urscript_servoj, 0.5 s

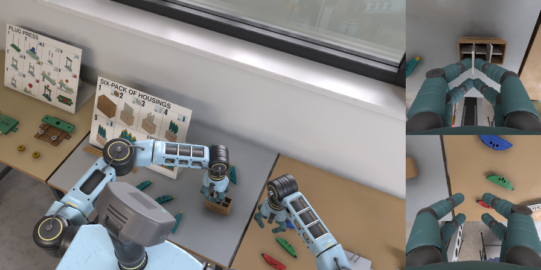R joints 81 75 -77 121 -90 94 -38, 403 -300 140, 1 0 -100, -12 -99 0, 26, tips 19 -21 131, 19 21 131, -19 21 131, -19 -21 131. L joints 96 -5 -101 68 -80 83 -25, 463 -88 110, 0 3 -100, -11 -99 -3, 0, tips 19 6 130, 19 -7 131, -19 -5 130, -19 6 130. Torso joints 711. Base. Camera -229 -246 1290, 61 18 -77, 31 -95 2
servoj([1.4064, 1.3170, -1.3490, 2.1129, -1.5779, 1.6384, -0.6597]) # right
rq_move(197) # right
set_thumb([0.019, -0.021, 0.131]) # right
set_index([0.019, 0.021, 0.131]) # right
set_middle([-0.019, 0.021, 0.131]) # right
set_ring([-0.019, -0.021, 0.131]) # right
servoj([1.6754, -0.0837, -1.7674, 1.1916, -1.4027, 1.4451, -0.4283]) # left
rq_move(255) # left
set_thumb([0.019, 0.006, 0.130]) # left
set_index([0.019, -0.007, 0.131]) # left
set_middle([-0.019, -0.005, 0.130]) # left
set_ring([-0.019, 0.006, 0.130]) # left
set_torso([0.711])
set_base([0.000, 0.000, 0.0000])

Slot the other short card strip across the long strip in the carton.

servoj([1.4062, 1.3163, -1.3491, 2.1118, -1.5778, 1.6383, -0.6602]) # right
rq_move(195) # right
servoj([1.6196, -0.0929, -1.8076, 1.1814, -1.4394, 1.3911, -0.4254]) # left
set_thumb([0.019, -0.001, 0.127]) # left
set_index([0.019, 0.005, 0.124]) # left
set_middle([-0.019, 0.006, 0.125]) # left
set_ring([-0.019, -0.005, 0.125]) # left
set_base([0.000, 0.000, 0.0001])
